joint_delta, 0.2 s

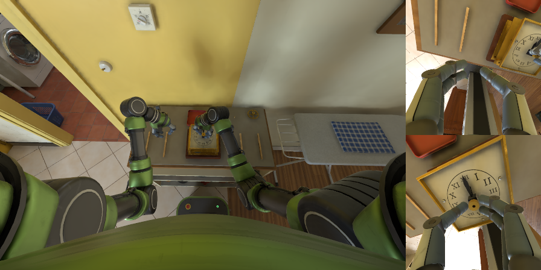R joints -21 8 96 30 -79 130, 504 -2 165, -1 -1 -100, -31 -95 2, 18, tips 0 -18 145, 12 17 147, -12 17 147. L joints 6 3 119 44 -113 114, 457 189 263, 0 0 -100, 15 -99 0, 23, tips 0 21 145, 12 -20 147, -12 -20 147. Torso joints 817. Base. Head 0 63. Camera 97 0 953, 45 0 -89, 0 -100 0

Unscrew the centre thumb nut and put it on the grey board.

R460465544312625826491t500503500i500495500m500494500 L500501499500500500501t500500500i500500500m500500500 B500500500
